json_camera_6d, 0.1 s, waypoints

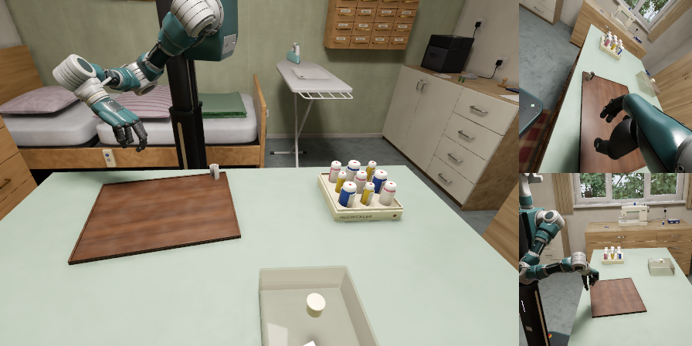R -372 -81 765, -2 84 54, 96 16 -22, 37, tips 14 20 124, 24 73 126, 6 72 125, -10 40 66, -22 40 59. Base. Camera 487, 3 -84 -54
{"arm": {"position": [-0.372, -0.081, 0.765], "rotation": [0.268, -0.512, 0.816, 0.963, 0.160, -0.216], "gripper": 0.037, "thumb": [0.014, 0.020, 0.124], "index": [0.024, 0.073, 0.126], "middle": [0.006, 0.072, 0.125], "ring": [-0.010, 0.040, 0.066], "little": [-0.022, 0.040, 0.059]}, "base": [0.000, 0.000, 0.000]}

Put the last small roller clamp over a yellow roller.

{"arm": {"position": [-0.369, -0.082, 0.766], "rotation": [0.268, -0.511, 0.817, 0.963, 0.163, -0.214], "gripper": 0.037, "thumb": [0.015, 0.020, 0.124], "index": [0.024, 0.073, 0.126], "middle": [0.006, 0.072, 0.125], "ring": [-0.010, 0.040, 0.066], "little": [-0.022, 0.040, 0.059]}, "base": [0.015, 0.005, -0.003]}
